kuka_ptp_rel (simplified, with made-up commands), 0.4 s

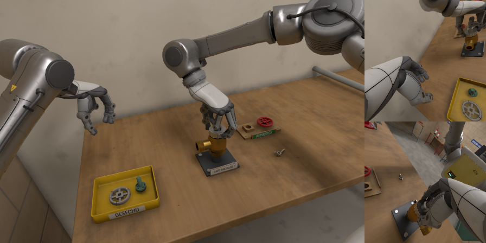R joints 119 19 -115 61 -32 107 17, 536 40 128, 1 0 -100, -85 -53 -1, 42, tips 14 20 134, 26 78 135, 8 79 135, -11 46 60. L joints 49 74 -12 114 93 -87 9, 595 351 192, 0 0 -100, -78 63 0, 39, tips 14 -23 134, 25 -78 135, 7 -79 135, -11 -44 71. Torso joints 547. Base. Camera 57 262 510, 81 -20 -55, -29 -96 -7

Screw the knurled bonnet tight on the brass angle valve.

R: PTP_REL {A1 -1.20, A2 11.94, A3 -2.58, A4 13.32, A5 16.99, A6 -25.18, A7 39.37}
R: GRIP(27.1)
R: SET_thumb({thumb_x 0.3, thumb_y 0.9, thumb_z -0.4})
R: SET_middle({middle_x -0.5, middle_y 1.1, middle_z 0.1})
L: PTP_REL {A1 0.00, A2 -0.07, A3 -0.08, A4 -0.08, A5 -0.07, A6 0.02, A7 -0.06}
